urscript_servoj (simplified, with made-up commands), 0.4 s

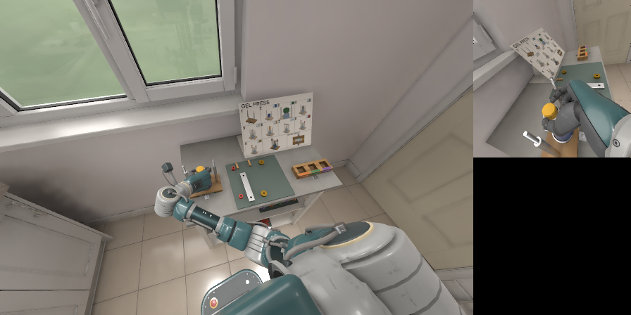R joints 17 0 -42 91 -53 -102 149, 550 -71 153, 80 -15 -58, -19 -98 -1, 24, tips 15 20 124, 15 73 125, 6 45 64, -10 42 57, -22 42 51. Torso joints 801. Base. Head -26 51. Camera 121 -35 736, 56 -28 -78, -44 -90 0
servoj([0.2917, -0.0048, -0.7304, 1.5885, -0.9189, -1.7865, 2.5927])
rq_move(192)
set_thumb([0.015, 0.020, 0.124])
set_index([0.015, 0.073, 0.125])
set_middle([0.006, 0.045, 0.064])
set_ring([-0.010, 0.042, 0.057])
set_little([-0.022, 0.042, 0.051])
set_torso([0.801])
set_base([0.000, 0.000, 0.0000])
set_head([-0.4553, 0.8901])

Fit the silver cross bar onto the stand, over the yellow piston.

servoj([0.2575, -0.0006, -0.7488, 1.6678, -0.9475, -1.8306, 2.5610])
rq_move(189)
set_thumb([0.015, 0.019, 0.124])
set_index([0.015, 0.075, 0.125])
set_middle([0.006, 0.043, 0.074])
set_ring([-0.010, 0.041, 0.063])
set_little([-0.021, 0.038, 0.057])
set_head([-0.4537, 0.8899])
